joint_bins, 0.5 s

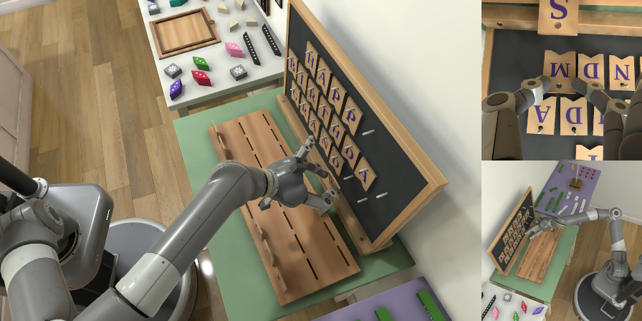R joints 53 69 94 108 -127 53 -49, 782 109 156, 79 27 -55, -32 95 0, 30, tips 0 -28 176, 30 116 165, 0 25 178, -30 117 164. Torso joints 549. Base. Camera 630 -249 851, -7 53 -85, 100 0 -8

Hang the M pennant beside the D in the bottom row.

122 130 124 122 127 126 128 45 128 128 128 128 128 128 128 128 128 128 128 128 128 128 128 128
